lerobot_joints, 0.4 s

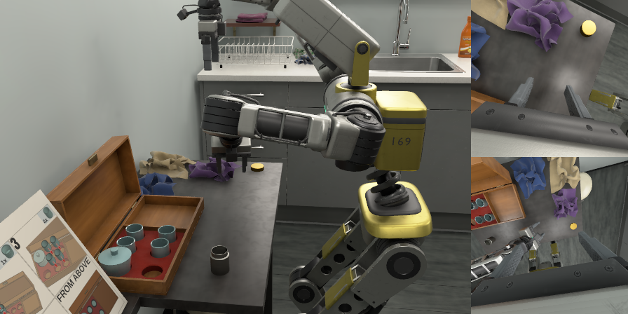R joints 148 22 -127 73 -38 100 -142, 439 -157 1181, 0 0 -100, 0 -100 0, 110. L joints 104 14 -109 106 95 -46 10, 378 -87 874, 7 -42 -90, -99 -16 0, 62. Torso joints 335. Base. Camera 178 1212 1452, 13 -91 -38, -99 -13 -3
{"right_j1.pos": 148.4, "right_j2.pos": 21.8, "right_j3.pos": -126.9, "right_j4.pos": 72.7, "right_j5.pos": -38.2, "right_j6.pos": 100.1, "right_j7.pos": -142.5, "right_grip.pos": 100, "left_j1.pos": 103.8, "left_j2.pos": 13.6, "left_j3.pos": -109.4, "left_j4.pos": 105.8, "left_j5.pos": 94.8, "left_j6.pos": -46.1, "left_j7.pos": 9.7, "left_grip.pos": 56, "t1.pos": 335.5, "forward.pos": 0.0, "left.pos": 0.0, "turn_left.pos": 0.0}

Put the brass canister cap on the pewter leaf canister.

{"right_j1.pos": 148.4, "right_j2.pos": 21.8, "right_j3.pos": -126.9, "right_j4.pos": 72.7, "right_j5.pos": -38.2, "right_j6.pos": 100.1, "right_j7.pos": -142.5, "right_grip.pos": 100, "left_j1.pos": 102.5, "left_j2.pos": -1.8, "left_j3.pos": -108.6, "left_j4.pos": 96.9, "left_j5.pos": 91.7, "left_j6.pos": -45.3, "left_j7.pos": 20.3, "left_grip.pos": 59, "t1.pos": 335.4, "forward.pos": -0.2, "left.pos": 0.0, "turn_left.pos": 0.0}
